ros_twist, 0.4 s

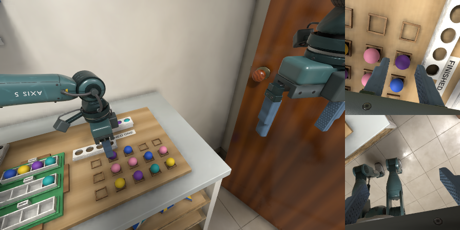R 323 -259 255, 0 0 -100, 0 -100 0, 110. L 494 145 67, 0 1 -100, 94 35 0, 41. Base. Camera 117 -11 448, 81 -10 -58, -12 -99 0

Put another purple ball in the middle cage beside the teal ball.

right_twist: {linear: {x: 0.000, y: 0.000, z: 0.000}, angular: {x: 0.00, y: 0.00, z: 0.00}}
right_gripper: {position: 0.110}
left_twist: {linear: {x: 0.005, y: -0.009, z: -0.005}, angular: {x: 0.00, y: 0.00, z: 0.00}}
left_gripper: {position: 0.041}
cmd_vel: {linear: {x: 0.000, y: 0.000}, angular: {z: 0.000}}
